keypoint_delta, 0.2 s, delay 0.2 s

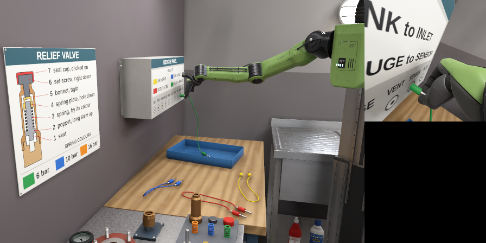R 24 252 1815, -29 90 32, -2 -34 94, 1, tips 15 35 124, 16 58 125, 7 43 68, -10 41 62. Base. Camera 599, 0 22 98, 100 -1 0

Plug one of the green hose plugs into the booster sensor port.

R494489500499504483498496510t500492500i499510500m500500504r500499504 B500500500
